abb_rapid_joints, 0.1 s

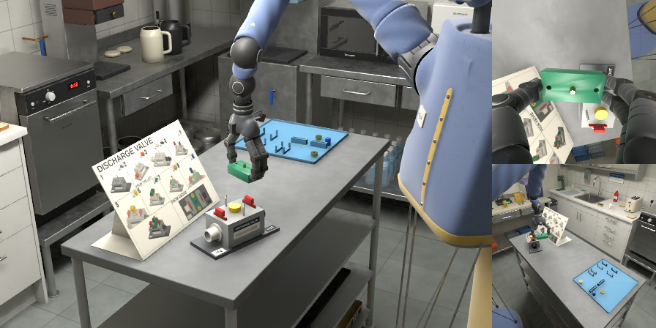R joints -34 135 9 130 -44 9 30, 552 -435 174, -1 -1 -100, -52 85 0, 98, tips 0 -63 177, 15 58 178, -15 58 178. Torso joints 821. Base. Camera 775 1457 1025, -11 -91 -40, -99 13 -2
MoveAbsJ [-33.8,134.6,8.9,129.7,-43.5,8.9,29.7], vmax, fine, tool0;
g_MoveTo 98.0;
Set_thumb [0.0,-62.6,176.8];
Set_index [15.2,57.8,177.9];
Set_middle [-15.2,58.0,177.9];
Set_torso [820.6];
Set_base [0.0,0.0,0.0];

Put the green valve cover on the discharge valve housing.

MoveAbsJ [-38.6,134.7,18.9,130.0,-47.5,9.0,34.0], vmax, fine, tool0;
g_MoveTo 83.3;
Set_thumb [0.0,-40.1,175.8];
Set_index [15.2,40.8,176.9];
Set_middle [-15.2,40.9,176.9];
